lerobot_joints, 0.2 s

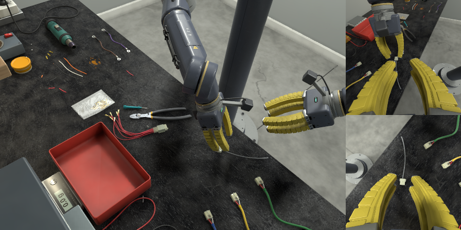R joints 77 -1 -77 36 -114 90 -90, 758 71 52, -4 39 -92, 100 10 0, 34. L joints 66 40 -63 76 -87 78 -84, 703 166 144, 8 -79 -60, -100 -10 0, 33. Camera 1269 90 720, -62 -21 -76, -37 93 4
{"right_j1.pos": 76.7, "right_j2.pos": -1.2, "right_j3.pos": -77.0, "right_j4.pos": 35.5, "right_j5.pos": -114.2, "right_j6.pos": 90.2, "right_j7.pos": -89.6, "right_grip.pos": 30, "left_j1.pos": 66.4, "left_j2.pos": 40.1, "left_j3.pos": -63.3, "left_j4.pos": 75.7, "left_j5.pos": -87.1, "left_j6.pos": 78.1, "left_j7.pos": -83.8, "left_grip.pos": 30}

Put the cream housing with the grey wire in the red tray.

{"right_j1.pos": 75.5, "right_j2.pos": -3.5, "right_j3.pos": -77.1, "right_j4.pos": 31.4, "right_j5.pos": -113.9, "right_j6.pos": 88.5, "right_j7.pos": -91.2, "right_grip.pos": 30, "left_j1.pos": 66.4, "left_j2.pos": 40.1, "left_j3.pos": -63.3, "left_j4.pos": 75.7, "left_j5.pos": -87.1, "left_j6.pos": 78.0, "left_j7.pos": -83.8, "left_grip.pos": 29}
